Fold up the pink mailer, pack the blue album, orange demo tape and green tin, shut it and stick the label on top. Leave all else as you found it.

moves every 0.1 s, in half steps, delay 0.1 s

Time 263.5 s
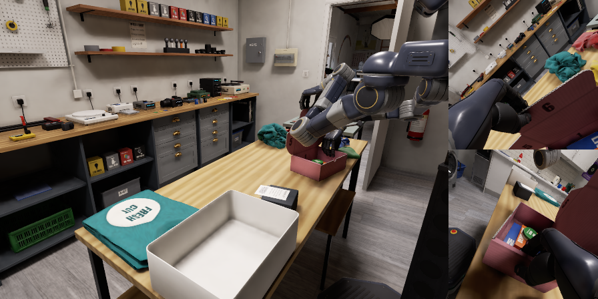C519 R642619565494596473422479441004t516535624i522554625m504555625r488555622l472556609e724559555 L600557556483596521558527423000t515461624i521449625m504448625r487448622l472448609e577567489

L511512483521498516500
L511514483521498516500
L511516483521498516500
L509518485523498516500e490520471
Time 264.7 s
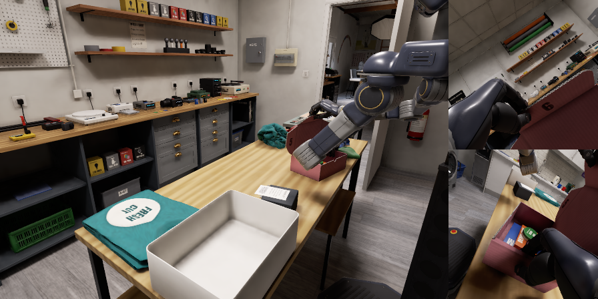C519 R642619565494596473422479441004t516535624i521554625m504555625r488555622l472557609e724559555 L606563547451560563536580453000t515460624i521448625m504447625r487448622l472448609e576584468

L505558492526500520500
L500556498523500518500
L496552502521500516500
L496536502513500509500
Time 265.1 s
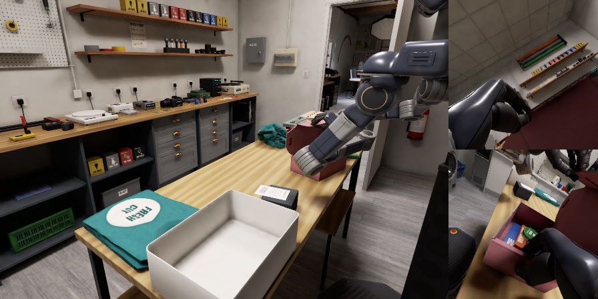C519 R642619565494596473422479441004t516535624i521554625m504555625r488555622l472557609e724559555 L608573545443537573522593471000t516461624i521448625m504447625r487449622l473451609e574586461

hold
L496514502m501507497r501506497
hold
L496512502
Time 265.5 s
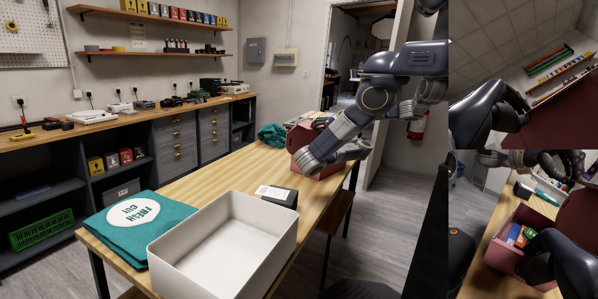C519 R642619565494596474422479441004t516535624i521554625m504555625r488555622l472557609e723559555 L608576546441528576517596478001t516462625i521446626m504445626r487447622l473451609e574586461

L498500500489500491500
L498484500481500485500
L500476498479500484500
L500474498479500484500
